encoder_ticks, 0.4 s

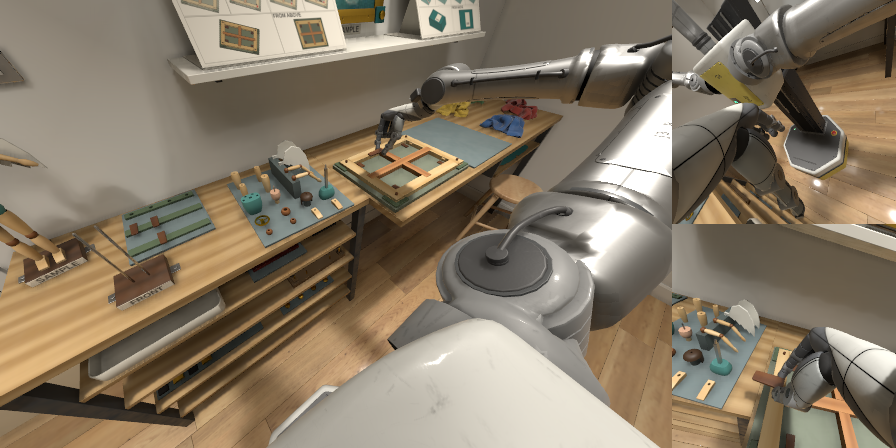R joints 63 114 -73 111 110 -35 25, 540 -564 169, 6 33 -94, 99 -17 0, 7, tips 16 33 134, 18 63 136, 7 49 68, -11 46 60. L joints 15 92 18 131 152 -105 -72, 306 361 218, 0 0 -100, 71 71 0, 104, tips 9 10 133, 25 -112 135, 6 -113 135, -11 -113 131. Torso joints 583. Base. Head -38 46. Camera 116 -50 503, 55 -43 -72, -62 -78 0
2767,3341,1220,3308,3302,1653,2338,7,16,33,134,18,63,136,7,49,68,-11,46,60,2217,3090,2258,3539,3781,857,1227,104,9,10,133,25,-112,135,6,-113,135,-11,-113,131,583,0,0,2048,1612,2570

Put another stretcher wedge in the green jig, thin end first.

2759,3307,1165,3075,3633,1543,1832,0,17,50,129,20,46,129,7,49,68,-11,46,60,2220,3090,2254,3538,3781,857,1227,104,9,10,133,25,-112,135,6,-113,135,-11,-113,131,583,0,0,2048,1612,2570
